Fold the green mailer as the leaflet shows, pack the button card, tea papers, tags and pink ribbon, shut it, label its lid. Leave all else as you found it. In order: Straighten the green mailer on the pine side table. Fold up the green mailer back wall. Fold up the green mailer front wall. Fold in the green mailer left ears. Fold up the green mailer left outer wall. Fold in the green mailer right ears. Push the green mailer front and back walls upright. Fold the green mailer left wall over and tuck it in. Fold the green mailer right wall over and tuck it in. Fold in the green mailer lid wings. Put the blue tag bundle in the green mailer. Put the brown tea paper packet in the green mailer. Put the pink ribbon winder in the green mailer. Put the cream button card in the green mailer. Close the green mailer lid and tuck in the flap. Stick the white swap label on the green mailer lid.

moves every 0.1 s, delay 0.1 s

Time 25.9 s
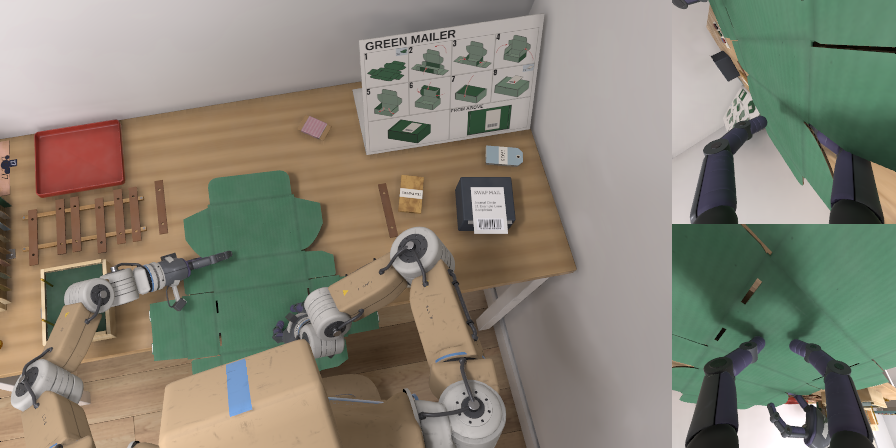C569 R471851325463587534435502424029t500469650i500514646e538765333 L434845360578546543443581517038t500527646i500472646e373789279

Rt500523491 Lt500500501
Rt500505498 Lt500501500
Rt500494502
Rt500490504 Lt500501500
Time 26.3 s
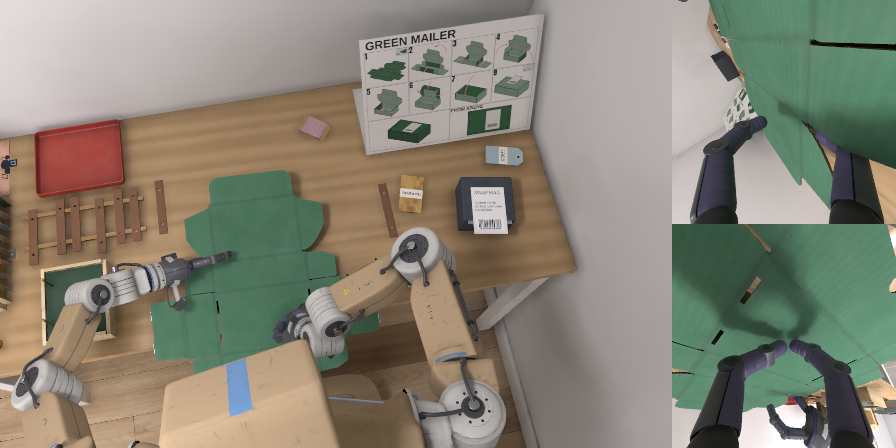C569 R471852325463587533435501424002t500496642i500514646e538765333 L434845360578546543443581516038t500527646i500472646e373789279

R497497499499504503500 Lt500501500
R492496500498510508500t500497501
R489495500498514511500
R489494501498515511500 L501498499
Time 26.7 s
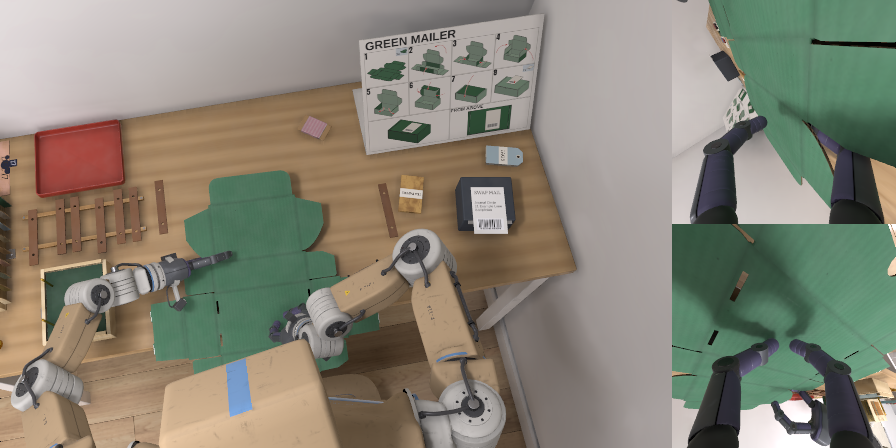C569 R469851325460585535428495430012t500486646i500514646e539767332 L434845360578546543443581516040t500528646i500472646e373789279

R489494501498514511500
R490495501497514511500
R490495500497514511500e501507496
R491495500498515511500
